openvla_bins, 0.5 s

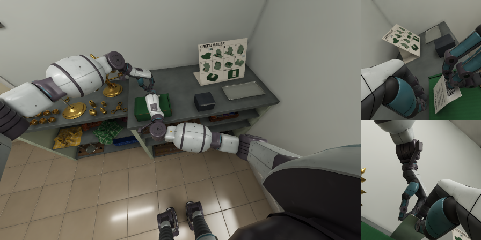R -168 -140 736, -14 -45 88, -8 -88 -47, 0, tips 22 47 153, 30 64 155, 6 65 155. L -209 -205 795, 5 54 84, -85 46 -25, 0, tips 21 -49 153, 30 -64 154, 6 -63 154. Base. Camera 693, 0 -56 -83

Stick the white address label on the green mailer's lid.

129 149 143 128 128 128 0 128 128 128 128 128 128 128 128 128 141 140 134 128 128 128 0 128 128 128 128 128 128 128 128 128 128 128 128
